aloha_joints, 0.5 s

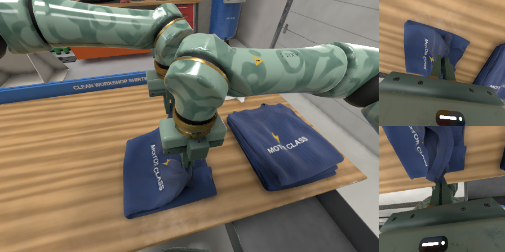R joints 103 13 -83 119 -117 109 53, 324 15 1026, -4 8 -100, 30 -95 -9, 3. L joints 118 19 -105 94 -108 102 57, 494 78 1026, 4 9 -100, 30 -95 -7, 7. Torso joints 302. Base. Head 3 49. Camera 159 4 1335, 66 3 -75, 5 -100 0
[2.055, 0.339, -1.839, 1.638, -1.886, 1.775, 0.992, 0.07, 1.792, 0.232, -1.456, 2.071, -2.038, 1.902, 0.927, 0.03, 0.302, 0.000, 0.000, 0.000, 0.049, 0.850]

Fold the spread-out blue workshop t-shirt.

[2.005, 0.157, -1.917, 1.539, -1.959, 1.785, 1.063, 0.07, 1.634, 0.446, -1.460, 2.170, -2.074, 1.750, 0.868, 0.01, 0.302, 0.000, 0.000, 0.000, 0.050, 0.850]
